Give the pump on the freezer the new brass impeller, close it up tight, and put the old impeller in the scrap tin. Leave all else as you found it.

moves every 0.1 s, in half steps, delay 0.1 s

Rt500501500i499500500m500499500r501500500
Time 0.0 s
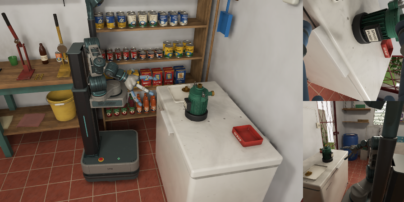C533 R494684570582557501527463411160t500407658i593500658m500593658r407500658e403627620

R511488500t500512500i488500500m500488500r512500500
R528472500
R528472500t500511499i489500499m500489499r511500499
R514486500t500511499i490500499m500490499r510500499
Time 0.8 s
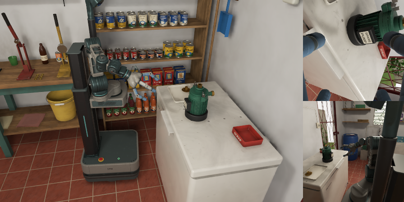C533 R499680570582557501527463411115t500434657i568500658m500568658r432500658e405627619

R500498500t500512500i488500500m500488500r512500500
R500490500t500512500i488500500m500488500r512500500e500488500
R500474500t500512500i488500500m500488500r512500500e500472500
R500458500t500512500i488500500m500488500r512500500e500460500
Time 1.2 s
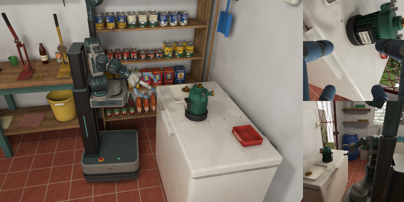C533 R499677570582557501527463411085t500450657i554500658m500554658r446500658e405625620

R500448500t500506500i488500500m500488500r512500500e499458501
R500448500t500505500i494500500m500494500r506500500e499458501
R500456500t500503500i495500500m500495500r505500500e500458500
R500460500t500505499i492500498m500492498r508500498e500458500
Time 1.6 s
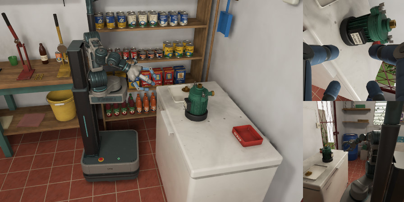C533 R499666570582557500527463411067t500458657i544500658m500544658r456500658e405616620

R500458500t500515496i477500493m500477493r523500493e500458500
R499458501t500502499i497500499m500497499r503500499e500458500
R500464500t500496502i504500502m500504502r496500502e500458500
R500474500t500492502e500460497
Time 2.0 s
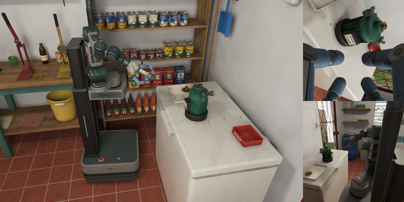C533 R499658570582557500527463411053t500463656i535500656m500535656r465500656e405607620

hold
Rt500499500
Ri501500500
Rm500501500r499500500
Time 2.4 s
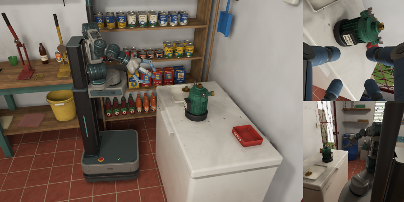C533 R499656570582557501527463411061t500459657i540500658m500540658r460500658e405604619

hold
B501500498
B510500488
B522499472
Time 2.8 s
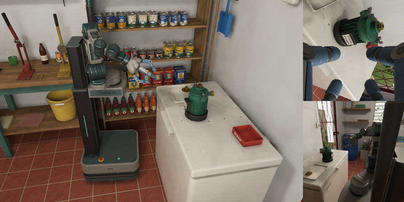C533 R499656569582557500525463411062t500459657i540500658m500540658r460500658e406604620

B529499462
B525499468
B513500484
B503500494
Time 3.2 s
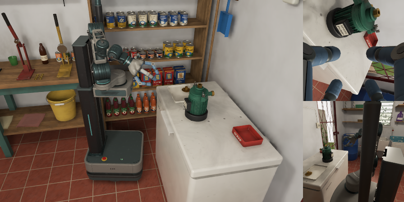C533 R502656561582557492517463409062t500459657i540500658m500540658r460500658e413604620

B500500493
B500500484
B501500475
B501500468
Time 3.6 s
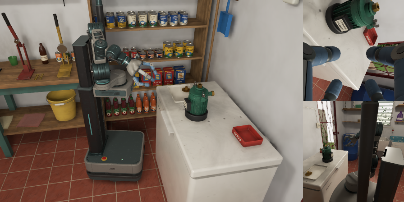C533 R498656558581557489513463408062t500459657i540500658m500540658r460500658e412604621

B502500462
R499500499 B502500456
B502500450
B503500445
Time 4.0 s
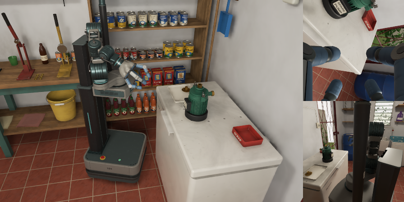C533 R485656548579557478501463407062t500459657i540500658m500540658r460500658e409604622

B503500440
B503500435
B503500430
B504500427
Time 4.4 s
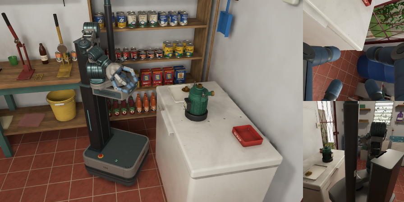C533 R464656537573557463482463409062t500459657i540500658m500540658r460500658e404604624

B504500424
R500500500 B504500421
B504500419
B504500418
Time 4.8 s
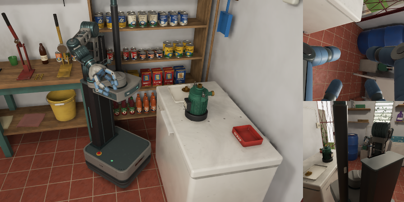C533 R437656529562557446461463416062t500459657i540500658m500540658r460500658e400604628

B504500418
B504500417
B504500418
B504499420
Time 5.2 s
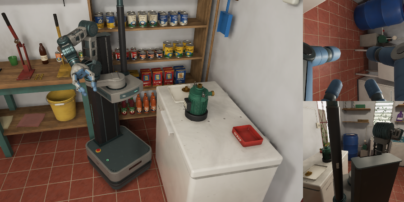C533 R408656528546557432441463428062t500459657i540500658m500540658r460500658e397604633

B504499422
B503499424
B503499428
B503499432
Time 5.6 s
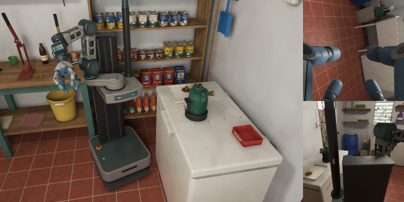C533 R381656534529557423426463444062t500459657i540500658m500540658r460500658e395604639

B503500437
B503500442
B503500447
B502500452
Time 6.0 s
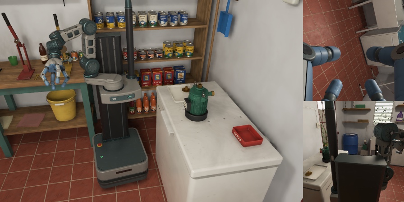C533 R361656543515557419417463459062t500459657i540500658m500540658r460500658e394604643

B502500459
B502500466
R501500499 B501500472
B501500478
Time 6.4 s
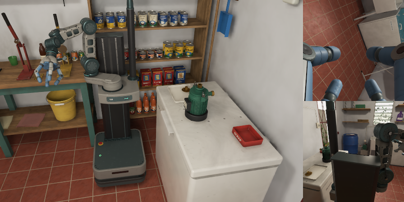C533 R350656550505557418413463468062t500459657i540500658m500540658r460500658e395604646

B501500486
R503500497 B500500493
B503500499
B510500500
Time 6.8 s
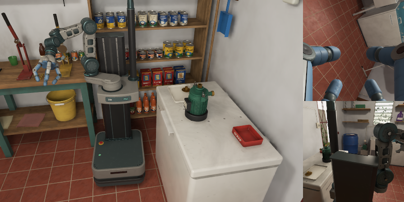C533 R348656551503557418412463471062t500459657i540500658m500540658r460500658e395604647

B519500501
B528500501
B537500501
B545500501
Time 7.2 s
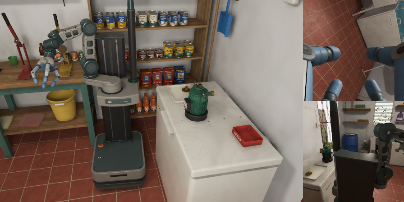C533 R350656539503557418412463471062t500459657i540500658m500540658r460500658e396604635

B551500501
B557500500
B561500500
B564500500
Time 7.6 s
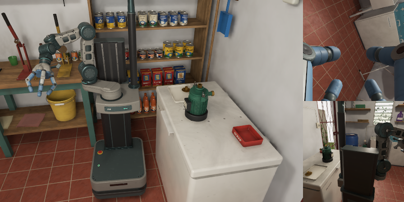C533 R352656514503557418412463471062t500459657i540500658m500540658r460500658e399604610

B566500500
B567500500
B566500501
B564500501
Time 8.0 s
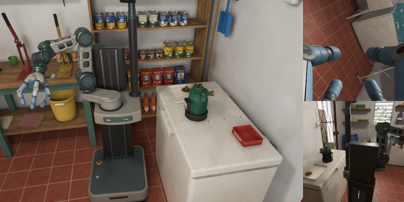C533 R356656484503557418412463470062t500459657i540500658m500540658r460500658e402604580

B560500500
B555500500
B549500500
B542500500
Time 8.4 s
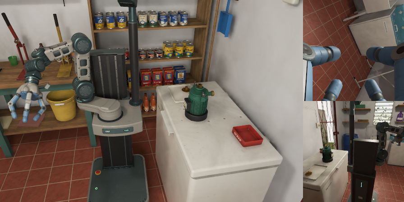C533 R359656460503557418412463470062t500459657i540500658m500540658r460500658e405604556

B533500500
B525500500
B516500500
B507500500
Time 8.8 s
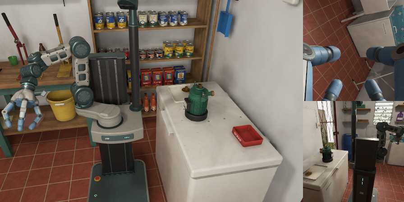C533 R360656448503557418412463470062t500459657i540500658m500540658r460500658e407604544

B501500504
B499500511
B499500521
R500500497 B500500529
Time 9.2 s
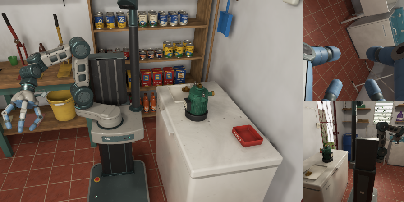C533 R363656445506557418413463468062t500459657i540500658m500540658r460500658e407604543

B500500537
B500500545
B500500552
R501500499 B500500557
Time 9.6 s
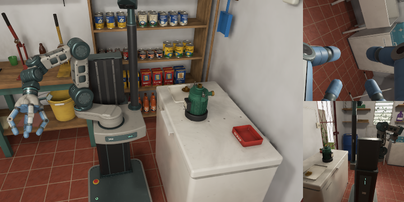C533 R377656436517557420418463456062t500459657i540500658m500540658r460500658e407604538

B500500563
B500500568
B500500572
B500500576
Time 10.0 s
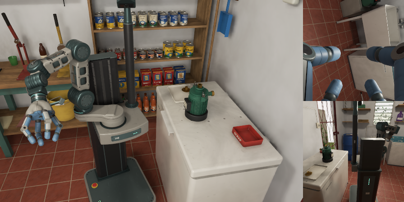C533 R400656426533557425429463440062t500459657i540500658m500540658r460500658e408604532

B500500579
R503500500 B500500580
B500500580
B500500580
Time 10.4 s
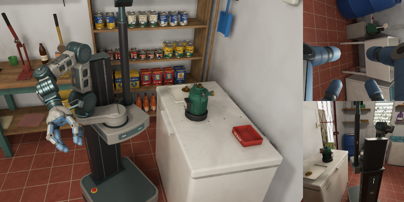C533 R430656420550557435446463425062t500459657i540500658m500540658r460500658e411604525

B500500579
B500500576
B500500573
B500500569
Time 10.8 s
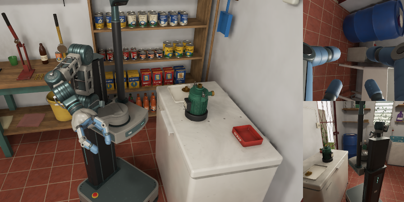C533 R458656422564557449465463414062t500459657i540500658m500540658r460500658e416604519

B500500564
R497500500 B500500558
B500500552
B500500545
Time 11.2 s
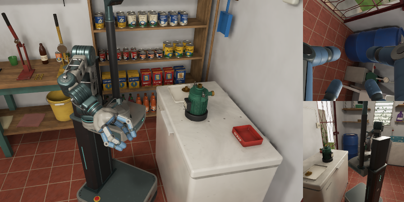C533 R480656427572557462481463409062t500459657i540500658m500540658r460500658e420604516

B500500537
B500500529
B500500521
B500500512
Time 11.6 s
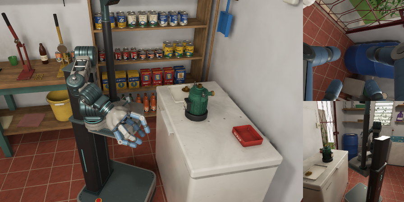C533 R491656432576557469490463408062t500459657i540500658m500540658r460500658e423604514

R499500499
hold
hold
hold
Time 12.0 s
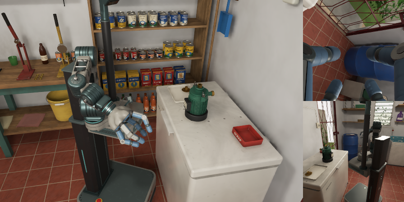C533 R491656432576557469491463408062t500459657i540500658m500540658r460500658e423604514

hold
hold
R504500499
R510502499503500500500
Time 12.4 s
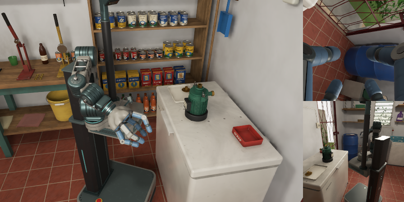C533 R491656432576557469491463408062t500459657i540500658m500540658r460500658e423604514

R517504497504500501500
R525504497506500503500
R531504498508500503500e520500486
R540506498508500503500e527500482
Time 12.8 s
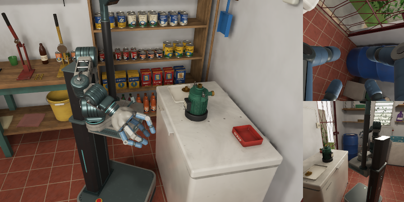C533 R496657432575560472491467406062t500459657i540500658m500540658r460500658e425604511

R547510499511500503500e529500481
R554510501513500504500e530500479
R558508502513500504500e534500478
R566508505513502504500e538500479
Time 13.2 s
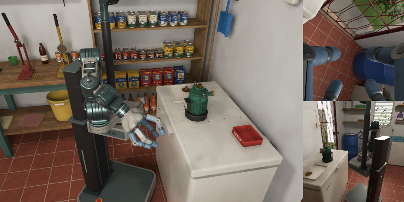C533 R507659432573564478492475403062t500459657i540500658m500540658r460500658e432604506

R573508509514502506500e545500481
R578508514515502507500e550500482
R582510521515502507500e554500486
R586510528514504509500e558500491
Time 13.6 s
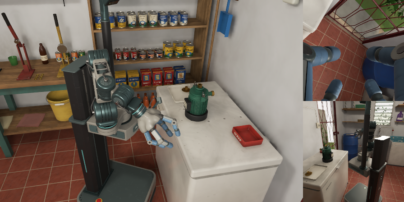C533 R524661435570570484492486401062t500459657i540500658m500540658r460500658e443604502

R592508536515504510500e561500496
R594506545517506509500e564500499
R596506552517506509500e565502506
R593506560515506510500e566500513
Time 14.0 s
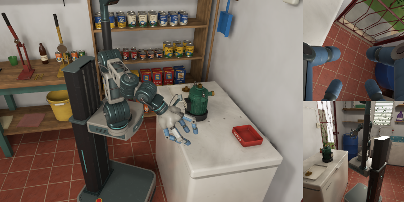C533 R543663444564576491489497401062t500459657i540500658m500540658r460500658e456604502

R591506570514508511500e566500522
R590504580514508511500e565500529
R585502590514508509500e562500535
R580502596514510509500e558500542
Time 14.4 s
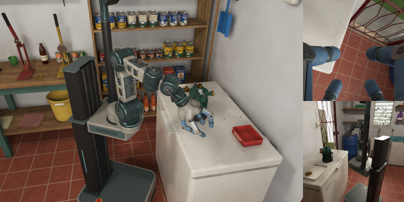C533 R562664461557582496483507402062t500459657i540500658m500540658r460500658e470604507

R572502603513510510500e553500546
R564502608511510511500e549500550
R557500612511510511500e542500554
R548498615510510510500e536500557
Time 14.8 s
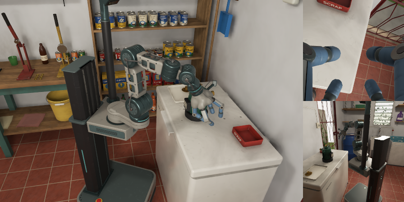C533 R576665484550586500474515405062t500459657i540500658m500540658r460500658e481604518

R538498616510510510500e530500560
R530496616508510509500e523500561
R521496613508510509500e518500561
R513498610508510509500e512500558
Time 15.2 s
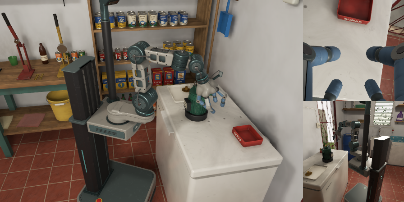C533 R582664509544590502465519408062t500459657i540500658m500540658r460500658e486604531

R507498605507510507500e506500555
R500496598507510507500e501500552
R493496593507508507500e498500549
R492496586506508506500e495500547
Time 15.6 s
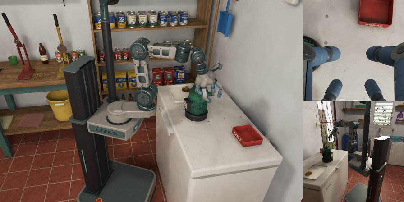C533 R582664530539592504458522412062t500459657i540500658m500540658r460500658e486604542

R489496578504508507500e492500541
R486496569503506506500e493500535
R485498559504506504500e490500532
R485498551504506504500e490500527
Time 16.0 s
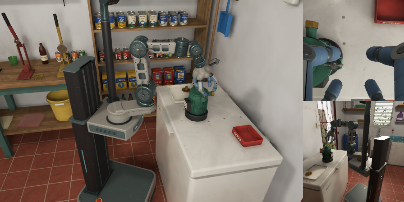C533 R579663546536593504452523415062t500459657i540500658m500540658r460500658e484604551

R487498541e493500521
R491498531500504503500e493500515
R493498524e496500510
R494498514501502501500e499500507
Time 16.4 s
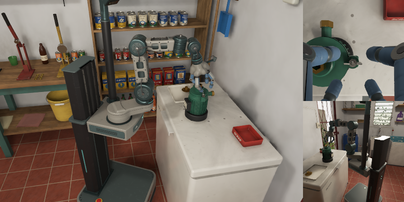C533 R577663553534594504449522417062t500459657i540500658m500540658r460500658e483604554

hold
R500500500
hold
hold
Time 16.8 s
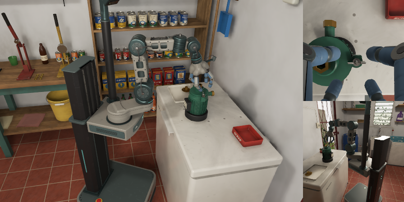C533 R577663554534594504449522417062t500459657i540500658m500540658r460500658e483604555

R500510500500500506500t500502500i497500500m500497500r503500500
R503520497498500513500t500505500i495500500m500494500r506500500
R506526497498502518500i495500500
R506526497498504521500t500505500i495500500m500494500r506500500
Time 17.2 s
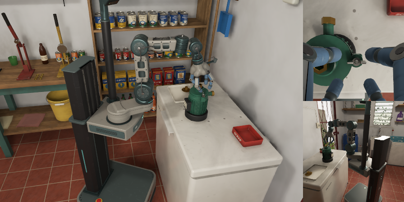C533 R577666554526596504446518417054t500463657i536500658m500536658r464500658e488603554

R507522496498504521500t500505500i495500500m500494500r506500500
R509520497498502521500t500505500i495500500m500494500r506500500
R507520496497502523500t500505500i495500500m500494500r506500500
R506520497497504520500t500505500i495500500m500494500r506500500
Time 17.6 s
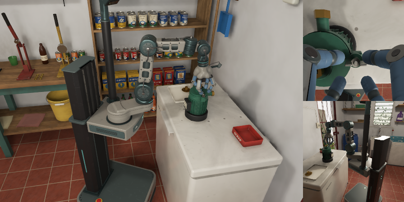C533 R578671553510599501443507418041t500469657i531500658m500529658r471500658e499604553

R504518499497504517500t500505500i495500500m500494500r506500500
R503516497498502513500t500505500i495500500m500494500r506500500
R503512497500500508500t500505500i495500500m500494500r506500500
R501510499500500503500t500505500i495500500m500494500r506500500
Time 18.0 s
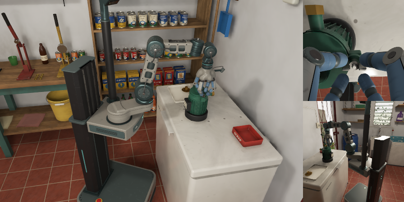C533 R579675552500600500441500419028t500476657i525500658m500522658r478500658e506605553

R500506500t500505500i495500500m500494500r506500500
R499504501t500505500i495500500m500494500r506500500
Rt500505500i495500500m500494500r506500500
Rt500505500i495500500m500494500r506500500
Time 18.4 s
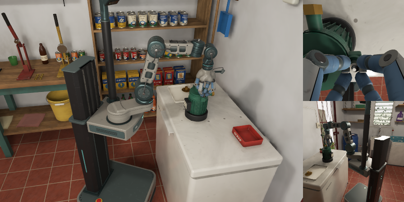C533 R578676552500600500441500419015t500482657i519500658m500515658r484500658e506606553

Rt500505500i495500500m500494500r506500500
R501500499t500505500i495500500m500499499r500500499
R501500499t500503498i494500497m500493496r507500496
R501500499500496500500t500510494i484500491m500482490r519500489
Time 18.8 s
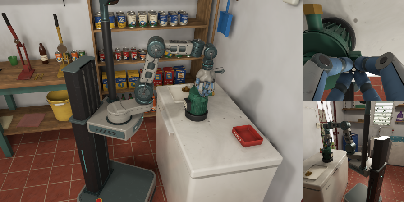C533 R579676552500600500441500419008t500486658i515500658m500513658r486500658e507606553

R500500500500470500500t500516489i475500483m500472482r529500481
R500500500500438500500t500518489i473500482m500470480r530500480
R500498500500412500500t500515491i478500485m500474483r526500483
R501498501500398500500t500516490i476500484m500473482r527500482
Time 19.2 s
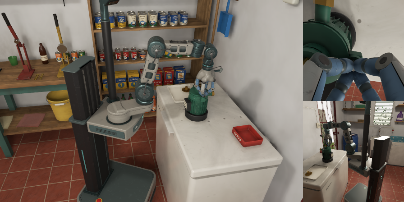C533 R578676552500600500477500403003t500487656i513500656m500509656r489500657e507605552

R501498501501390499500t500517490i475500484r528500481
R501498501501388499500
R501498501500388500500
R501498501501398501500
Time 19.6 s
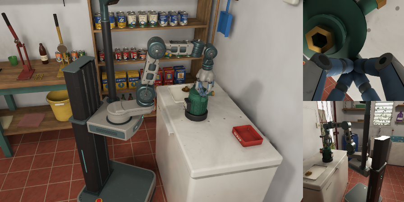C533 R578676552500600499555499416003t500487656i513500656m500509656r489500657e507605548

R501498501501436501500
R500498503503474500500
hold
R500498503500500500500
